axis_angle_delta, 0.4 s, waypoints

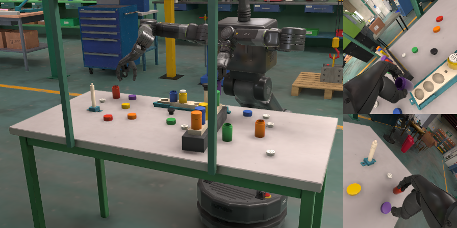R 445 -442 114, 0 1 -100, 46 -89 -1, 54, tips 15 12 124, 24 81 125, 7 81 125, -10 40 66, -22 39 59. L 397 50 144, 0 1 -100, -100 -4 0, 31, tips 16 -22 124, 24 -68 125, 6 -68 125, -10 -42 56, -22 -42 51. Base. Camera 1934 921 632, -76 -56 -34, -58 81 -3

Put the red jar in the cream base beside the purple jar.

right position: 0.6 -6.2 -1.4; rotation: -0.08 -0.01 -1.00 8.2; thumb: 0.0 0.0 0.0; index: 0.0 0.0 0.0; ring: 0.0 0.0 0.0; little: 0.1 0.0 -0.1
left position: -0.5 -8.1 -3.5; rotation: -0.97 0.14 -0.18 0.3; gripper: 1.6; thumb: 0.1 -1.8 -0.4; index: -0.2 1.0 -0.3; middle: 0.0 0.8 -0.2; ring: 0.0 0.0 0.0; little: 0.0 0.0 0.0
base: 0.0 0.0 0.0
